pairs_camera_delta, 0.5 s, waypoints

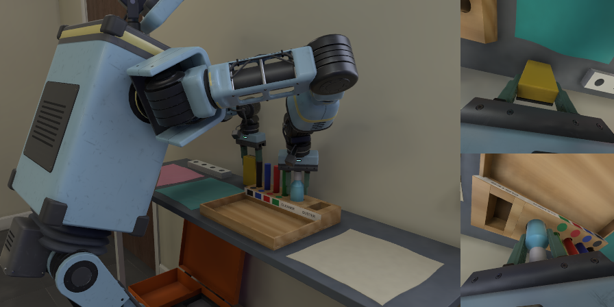R 199 107 1173, 4 92 40, -98 -3 17, 38. L 80 38 1448, 7 96 29, -65 -17 74, 62. Base. Camera 452, 0 -97 -23

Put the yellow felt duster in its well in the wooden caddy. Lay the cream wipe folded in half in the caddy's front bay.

R: position x=+0 y=-3 z=-1 rotation rx=+0.0 ry=+0.0 rz=-0.1 grip=+12 | L: position x=+0 y=-3 z=-1 rotation rx=+0.0 ry=-0.1 rz=-0.1 grip=-4
